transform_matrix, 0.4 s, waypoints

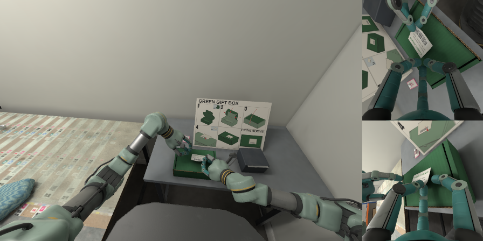R 476 -74 99, 72 44 -54, -47 -25 -84, 12, tips 0 -6 146, 26 15 147, -4 5 144. L 517 18 116, 3 -58 -81, -94 25 -22, 6, tips 0 11 147, 10 -6 147, -10 -5 147. Base. Head 6 41. Camera 110 8 681, 75 8 -66, 10 -99 0
right matrix: 0.508 -0.473 0.720 0.476 -0.861 -0.253 0.441 -0.074 -0.027 -0.844 -0.536 0.099; gripper: 0.012; thumb: 0.000 -0.006 0.146; index: 0.026 0.015 0.147; middle: -0.004 0.005 0.144
left matrix: -0.330 -0.943 0.035 0.517 -0.776 0.250 -0.579 0.018 0.537 -0.218 -0.815 0.116; gripper: 0.006; thumb: 0.000 0.011 0.147; index: 0.010 -0.006 0.147; middle: -0.010 -0.005 0.147
base: 0.000 0.000 0.000
head: 0.100 0.720

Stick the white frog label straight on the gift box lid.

right matrix: 0.573 -0.454 0.683 0.478 -0.819 -0.288 0.496 -0.076 -0.028 -0.843 -0.537 0.099; gripper: 0.009; thumb: 0.000 0.004 0.141; middle: 0.002 -0.004 0.139
left matrix: -0.338 -0.941 0.028 0.516 -0.772 0.260 -0.580 -0.023 0.539 -0.218 -0.814 0.111; gripper: 0.007; thumb: 0.000 0.012 0.147; index: 0.009 -0.005 0.146; middle: -0.010 -0.005 0.146
